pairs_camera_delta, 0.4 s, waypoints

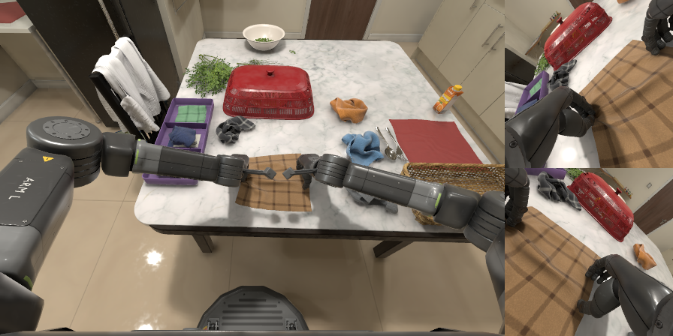R 170 34 755, 0 57 82, -9 -82 57, 48, tips 14 15 124, 21 77 125, 4 79 125, -13 77 122, -28 79 109. L -32 36 754, 0 58 81, -9 81 -58, 0, tips 16 -47 121, 21 -58 126, 4 -54 124, -12 -51 121, -28 -53 109. Base. Head 0 52. Camera 642, 0 -60 -80

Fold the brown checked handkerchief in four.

R: position x=+0 y=+2 z=+3 rotation rx=+0.1 ry=+0.0 rz=+0.0 grip=-16 thumb thumb_x=+1 thumb_y=+10 thumb_z=-1 index index_x=+0 index_y=-5 index_z=+0 middle middle_x=+0 middle_y=-4 middle_z=+0 ring ring_x=+0 ring_y=-6 ring_z=+0 little little_x=+0 little_y=-7 little_z=+0 | L: position x=+0 y=+0 z=+0 thumb thumb_x=+3 thumb_y=-23 thumb_z=-12 index index_x=-2 index_y=+19 index_z=-8 middle middle_x=+0 middle_y=+6 middle_z=-3 ring ring_x=+0 ring_y=+0 ring_z=+0 little little_x=+0 little_y=+0 little_z=+0 | base forward=+0 left=+0 turn_left=+0.0 | head pan=-0.1 tilt=-0.1
